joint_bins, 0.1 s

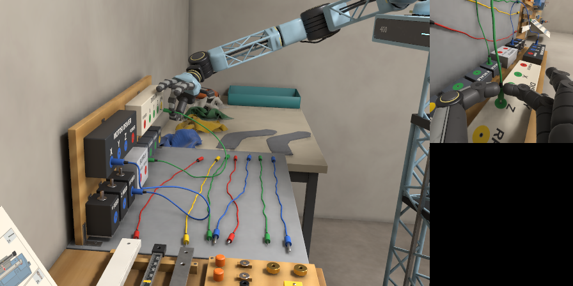R joints 78 105 73 70 -28 57 -106, 752 -317 176, 46 77 -45, 12 45 89, 4, tips 0 -15 158, 30 93 176, 0 12 161, -30 93 177. Torso joints 839. Base. Camera 880 1143 529, -18 -94 -30, -98 18 4

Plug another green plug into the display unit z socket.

126 128 128 126 128 128 128 0 128 128 128 128 128 128 128 128 128 128 128 128 128 128 128 128
